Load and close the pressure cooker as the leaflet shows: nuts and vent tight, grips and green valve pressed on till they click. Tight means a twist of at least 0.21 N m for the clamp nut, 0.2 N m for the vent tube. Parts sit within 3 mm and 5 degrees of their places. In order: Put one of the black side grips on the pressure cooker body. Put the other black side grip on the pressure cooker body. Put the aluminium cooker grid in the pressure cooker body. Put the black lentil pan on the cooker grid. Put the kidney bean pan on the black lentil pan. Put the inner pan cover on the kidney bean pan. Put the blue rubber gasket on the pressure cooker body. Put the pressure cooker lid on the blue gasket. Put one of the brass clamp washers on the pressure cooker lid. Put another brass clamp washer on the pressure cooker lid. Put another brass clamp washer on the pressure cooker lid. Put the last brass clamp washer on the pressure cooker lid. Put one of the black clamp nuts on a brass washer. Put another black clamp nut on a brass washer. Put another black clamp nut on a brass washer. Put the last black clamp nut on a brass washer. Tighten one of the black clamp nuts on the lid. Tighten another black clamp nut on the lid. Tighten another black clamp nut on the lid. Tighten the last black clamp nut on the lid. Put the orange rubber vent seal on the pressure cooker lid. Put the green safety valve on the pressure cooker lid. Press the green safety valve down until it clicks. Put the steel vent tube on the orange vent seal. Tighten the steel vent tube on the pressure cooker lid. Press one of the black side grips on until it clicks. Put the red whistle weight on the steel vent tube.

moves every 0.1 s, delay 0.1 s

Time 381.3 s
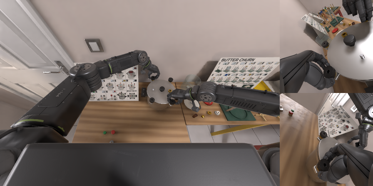C559 R555630311501600500413501549030t512518604i520561605m505560605r492536547l482535543e628557258 L528629360498600500402499478031t513481604i520438605m505439605r491464547l482465543e451571309 E500558

R497498500500439501500m500504500 L499499496500440498500e489498500
R497497500500434502500i500502500r500500501l500500501 L501499497500435498500
R497497499499430502500t501500500i500499500m500500501r500500503l500499503 L501498499501430498500t500499500i500502500m500501500
R497498498499427501500t500501500r500499503 L501498500502426499500
R497498498499428500500t500503500r500498507l501498506e465502551 L500498500502427500500t500498500m500502500r500502509l501502507e546503497
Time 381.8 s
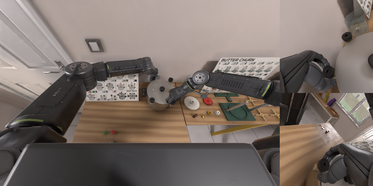C559 R555630312500600501406501465036t512515604i520564605m505564605r492535549l482534545e623557270 L528629359500600498453498412035t513483604i520436605m505437605r491464547l482465543e447570309 E500558

R497499498499447500500 L500498499502446500500m500501500
R499499499500473499500t501507499i500497500m500497499r500500503l500499503e482492523 L499498499502472500500t500494499i500503500m500503499r500501506l500501505e523494500
R499499498500510499500t500503500i500496500m500495500r500500502l500500501 L498498498501509501500t500497500i500504500m500504500r500500502l500500502
R500499498500540499500t500499500i500498500m500498500r500500501 L498499498500540501500t500496500i500501500m500501500e474491504
R500499498500561500500t500504500m500499500 L498499499500562501500t501491498i499503499m500503499r500500499l500500499
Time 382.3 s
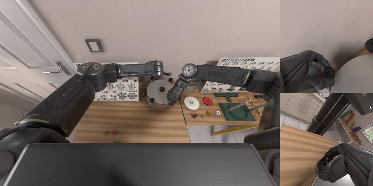C559 R554629311500600501431500427028t512519604i520561605m505560605r492534555l482533550e614557283 L528629359500600500498500400029t513481604i520440605m505440605r492466555l482467550e458570308 E500558

R500499499500570500500t501511497i499496499m500497498r500500498l500500498e530496454 L498499499500571500500t501485496i499506499m500506498r500500497l500500498
R500499499500571501500t502517496i499494499m500494498l501500498 L498499499500571499500
R500499498500569501500t503514496i499493498r500500497 L498498500500568499500t500486496i499509498m500507498r500500498l501500498
R500499497501565501500t503515496i499492498m500493498l501500498 L498498501500564498500t500487497m500508498r500500498l501499498
R498499497501562502500i499491498r500500498 L499497501501562498500r500500498
